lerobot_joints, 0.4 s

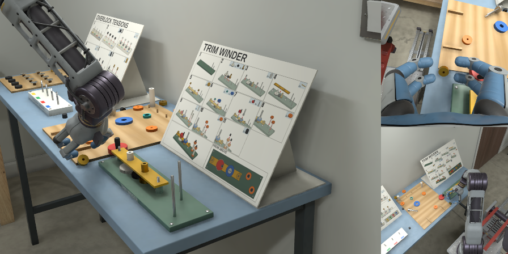R joints 136 33 108 31 78 -74, 115 -368 876, 72 0 -69, 14 -98 14, 37, tips 18 -27 131, 18 26 130, -18 26 131, -18 -26 131. Torso joints 300. Base. Camera -1006 -36 1335, 81 -47 -35, -51 -86 -4
{"j1.pos": 135.8, "j2.pos": 32.6, "j3.pos": 108.4, "j4.pos": 30.8, "j5.pos": 78.1, "j6.pos": -74.3, "grip.pos": 29, "thumb_x.pos": 18.4, "thumb_y.pos": -26.9, "thumb_z.pos": 130.7, "index_x.pos": 18.4, "index_y.pos": 26.2, "index_z.pos": 130.4, "middle_x.pos": -18.4, "middle_y.pos": 25.9, "middle_z.pos": 130.6, "ring_x.pos": -18.4, "ring_y.pos": -25.9, "ring_z.pos": 130.6, "t1.pos": 299.8, "forward.pos": 0.0, "left.pos": 0.0, "turn_left.pos": 0.0}

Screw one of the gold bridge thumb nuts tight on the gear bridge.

{"j1.pos": 135.2, "j2.pos": 33.0, "j3.pos": 109.8, "j4.pos": 31.5, "j5.pos": 76.3, "j6.pos": -74.8, "grip.pos": 30, "thumb_x.pos": 18.4, "thumb_y.pos": -27.7, "thumb_z.pos": 130.1, "index_x.pos": 18.4, "index_y.pos": 27.3, "index_z.pos": 130.9, "middle_x.pos": -18.4, "middle_y.pos": 27.0, "middle_z.pos": 131.0, "ring_x.pos": -18.4, "ring_y.pos": -27.0, "ring_z.pos": 131.1, "t1.pos": 299.8, "forward.pos": 0.0, "left.pos": 0.0, "turn_left.pos": 0.0}
